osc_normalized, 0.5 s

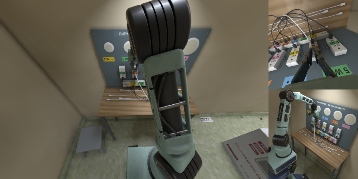R 624 114 267, 37 0 -93, -1 100 0, 11. Base. Camera 0 133 684, 69 -1 -72, -2 -100 0

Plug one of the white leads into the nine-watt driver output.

[0.038, 0.000, -0.002, 0.000, 0.000, 0.000, 1.00, -0.002, 0.000, 0.000]
